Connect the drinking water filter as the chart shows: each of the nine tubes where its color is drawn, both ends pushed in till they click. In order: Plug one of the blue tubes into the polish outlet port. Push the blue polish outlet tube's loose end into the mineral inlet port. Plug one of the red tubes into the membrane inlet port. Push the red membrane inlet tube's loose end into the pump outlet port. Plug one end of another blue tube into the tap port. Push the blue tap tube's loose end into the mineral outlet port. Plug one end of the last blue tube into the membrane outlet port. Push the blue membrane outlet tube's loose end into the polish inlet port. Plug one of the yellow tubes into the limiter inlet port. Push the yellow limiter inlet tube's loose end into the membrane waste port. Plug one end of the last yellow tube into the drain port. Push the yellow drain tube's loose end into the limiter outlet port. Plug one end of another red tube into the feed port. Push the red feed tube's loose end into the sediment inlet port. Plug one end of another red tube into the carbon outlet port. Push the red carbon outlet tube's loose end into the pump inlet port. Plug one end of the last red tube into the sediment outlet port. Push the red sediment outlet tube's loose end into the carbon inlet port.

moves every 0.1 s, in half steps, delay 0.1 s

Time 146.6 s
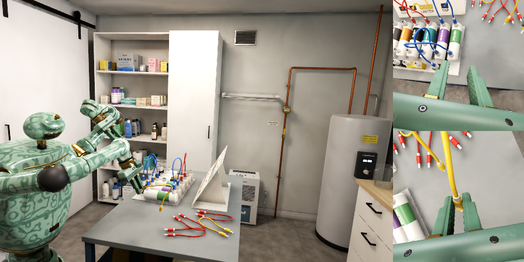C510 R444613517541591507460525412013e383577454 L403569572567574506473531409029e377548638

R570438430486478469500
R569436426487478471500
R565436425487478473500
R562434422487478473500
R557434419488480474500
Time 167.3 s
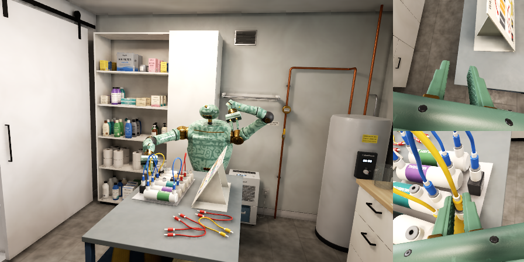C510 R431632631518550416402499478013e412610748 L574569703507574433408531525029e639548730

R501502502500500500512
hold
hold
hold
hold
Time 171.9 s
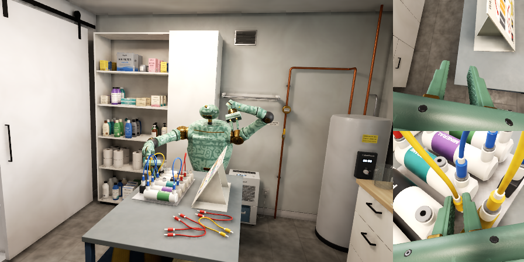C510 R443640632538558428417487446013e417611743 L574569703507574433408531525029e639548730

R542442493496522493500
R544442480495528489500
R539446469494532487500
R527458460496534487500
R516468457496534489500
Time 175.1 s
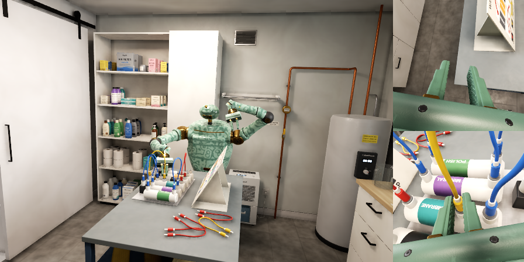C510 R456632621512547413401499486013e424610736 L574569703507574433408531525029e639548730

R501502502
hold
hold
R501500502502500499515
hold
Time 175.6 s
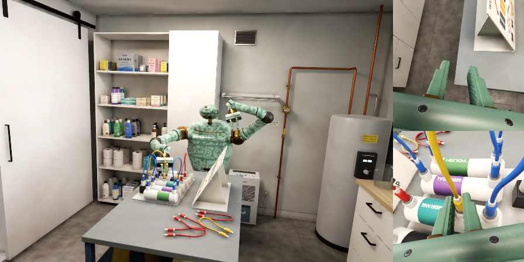C510 R456632621512549414401499486013e424609735 L574569703507574433408531525029e639548730

hold
hold
R497494511
R494484529
R489466552
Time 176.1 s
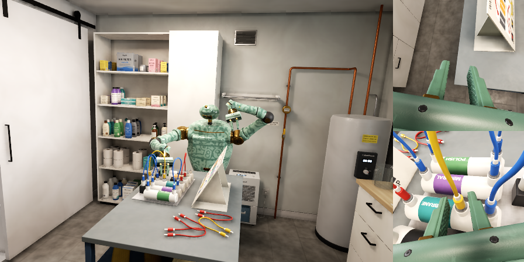C510 R456631623512550414401500486028e424609736 L574569703507574433408531525029e639548730

R482450571
R475440581503500501500
R471434582505500503500
R467432584507500502500
R467432582507500502500
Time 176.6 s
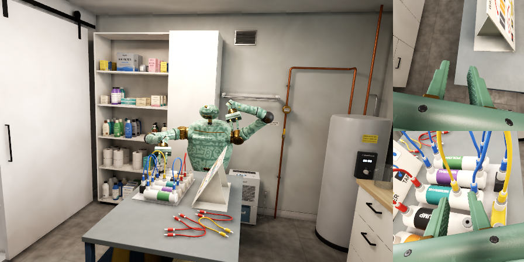C510 R450617642511551415401499486028e411603749 L574569703507574433408531525029e639548730

R467432584507500502500
R468434585508500504500
R466436586508500504500
R467436588507502502500
R467436590509502501500e479464567
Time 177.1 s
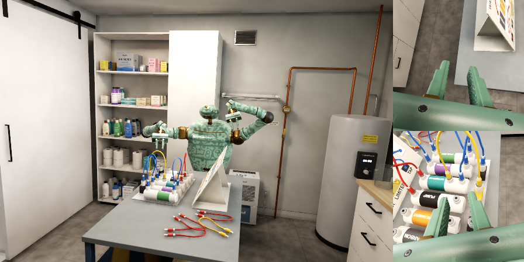C510 R441599667508557418401497488028e400593769 L574569703507574434408531525029e639548730

R469438589508502504500e484466564
R468438592508502504500e486476563
R468442592507502502500
R468442592507502502500
R469442596507504502500
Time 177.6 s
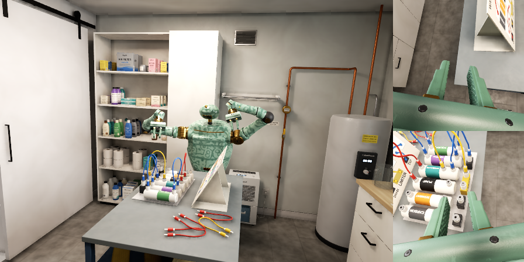C510 R433585688506561421401495489028e397588782 L574569703507574434408531525029e639548730

R469444596508506504500
R467446594508506504500
R469452587509506501500
R475460573507506502500
R480470557505504503500
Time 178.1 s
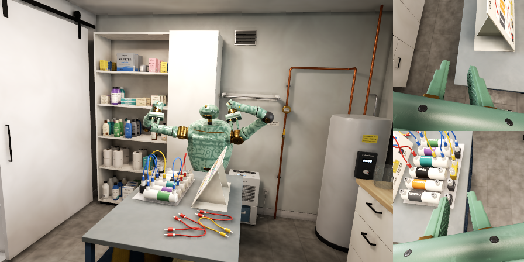C510 R426572712500565424400493494028e396586795 L574569703507574433408531525029e639548730

R485480538504504501500
R491488524
hold
hold
hold
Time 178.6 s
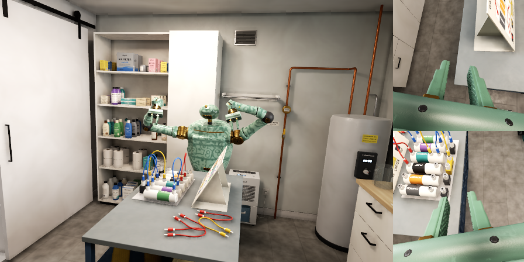C510 R423569719498567426400493496028e397586798 L574569703507574433408531525029e639548730

hold
B500501500
B501506500
B503516500
R504498499 B504527501
B506538501
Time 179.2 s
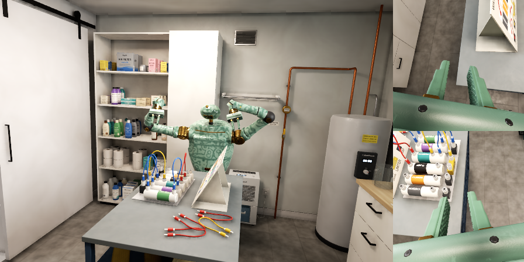C510 R426569718498567426400493496028e399586797 L578569702507574433408531525029e642548729

R506498500501500502500 B508547501
B509555501
B510561501
B510565501
B511567501
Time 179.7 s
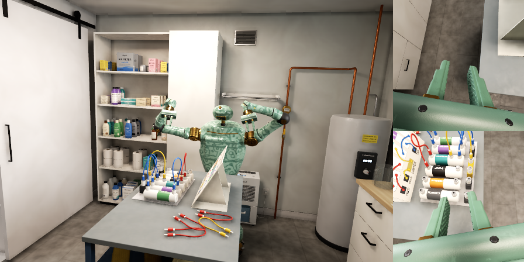C510 R457569706498567426400492495028e430586784 L608569690507574433408531525029e673548718

R501498502 B511567501
B510564501
B509560501
B508552501
B507543501
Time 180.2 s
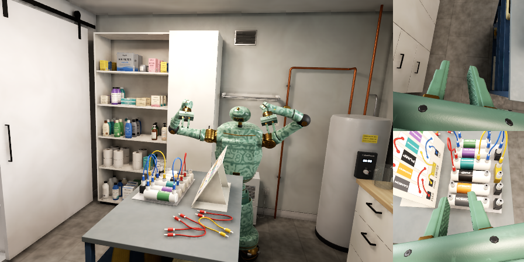C510 R486568695498567426400492495028e456586774 L637569680507574434408531524029e699548709

B506534500
B504522500
B502511500
B500504498
B500504492
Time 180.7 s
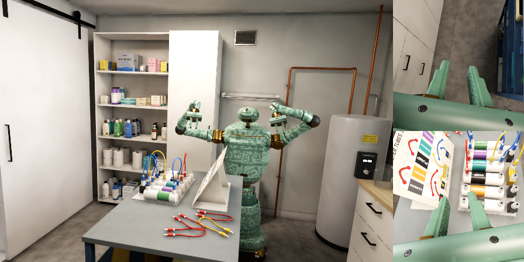C510 R498569690498567426400492495028e471586769 L649569675507574434408531524029e714548703

B500507485
B500512479
B500515472
B501518465
B501522458
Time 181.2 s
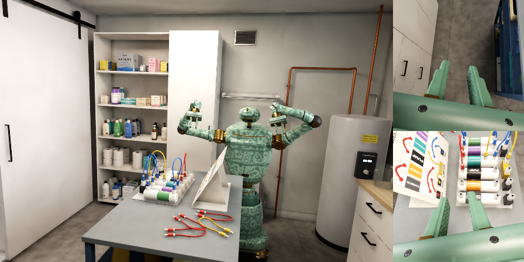C510 R497569699492567426400492504028e477586780 L646569671502574433411531532029e713548693

B501526453
B501529447
B502531442
B502534436
B502537433
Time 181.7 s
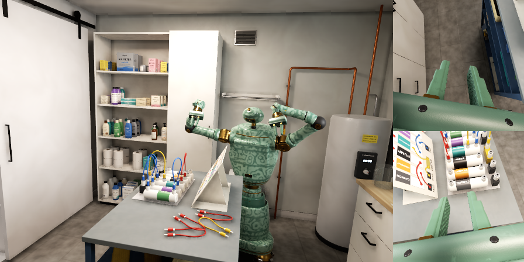C510 R498569717479567429403492521028e490586797 L640569663490574434418531548029e710548675

B502539428
B503541424
B503543421
B503544419
B504545417
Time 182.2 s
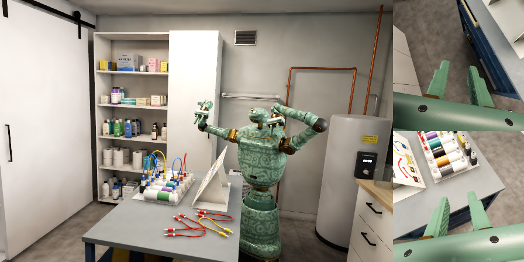C510 R507569746458567439414492550028e527586827 L626569652470574440436531570029e695548640

B504546415
B503547414
B503547414
B504548412
B504547412
